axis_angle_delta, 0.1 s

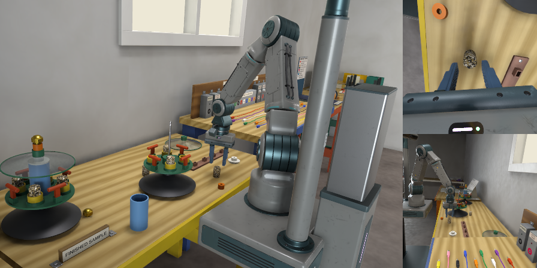R 388 -198 69, 0 0 -100, 95 31 0, 42. Base. Camera -296 884 570, 56 -78 -29, -80 -60 7

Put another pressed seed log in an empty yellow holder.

position: 0.1 0.0 -0.3
base: 0.0 0.0 0.0
